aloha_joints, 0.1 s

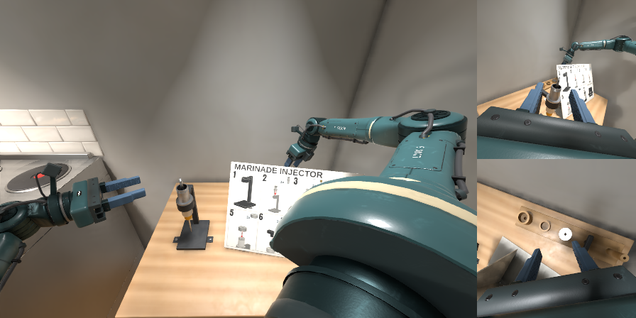R joints 51 102 -72 75 -68 55 -16, 333 -691 929, 33 -2 -94, -25 -97 -6, 60. L joints 55 -1 -42 61 -68 67 -70, 507 -161 1058, -21 -97 -9, -98 21 0, 51. Torso joints 402. Base. Head -49 32. Camera 88 -68 1353, 56 -64 -52, -75 -66 0
[0.964, -0.009, -0.731, 1.073, -1.192, 1.173, -1.230, 0.46, 0.885, 1.780, -1.252, 1.314, -1.184, 0.962, -0.287, 0.54, 0.402, 0.000, 0.000, 0.000, -0.855, 0.552]

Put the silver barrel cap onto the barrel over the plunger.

[0.962, -0.009, -0.732, 1.072, -1.192, 1.173, -1.232, 0.46, 1.008, 1.733, -1.420, 1.235, -1.132, 0.942, -0.457, 0.54, 0.403, 0.000, 0.000, 0.000, -0.854, 0.552]
